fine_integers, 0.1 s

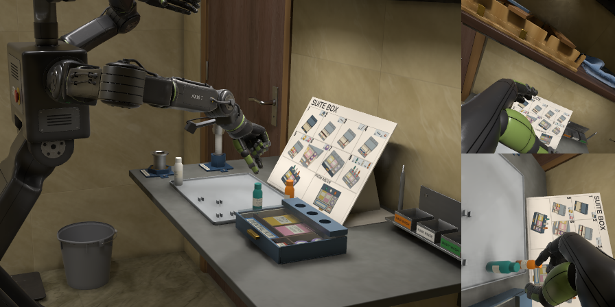R 465 -412 140, 34 -31 -89, 68 73 1, 19, tips 15 23 124, 15 71 125, 6 43 74, -10 40 66, -21 39 60. L 370 -123 549, 29 -87 -39, -95 -31 -2, 96, tips 15 12 123, 21 -106 124, 4 -106 125, -13 -107 122, -28 -104 102. Camera -328 -1829 598, 44 86 -25, 89 -45 2
46507,-41215,13979,9913,25022,-2273,1854,1501,2345,12427,1491,7053,12529,644,4345,7406,-952,4007,6629,-2141,3898,6008,36965,-12342,54876,17682,-13065,11883,9600,1502,1196,12310,2112,-10563,12425,399,-10616,12531,-1257,-10692,12153,-2815,-10436,10223

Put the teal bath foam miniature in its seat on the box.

47125,-40633,12787,10186,24879,-2031,1868,1439,2296,12429,1471,7037,12527,665,4377,7367,-953,4006,6637,-2078,3896,5953,36908,-12292,54938,17659,-13064,11905,9600,1500,1195,12310,2112,-10563,12425,399,-10616,12531,-1258,-10692,12153,-2816,-10435,10223
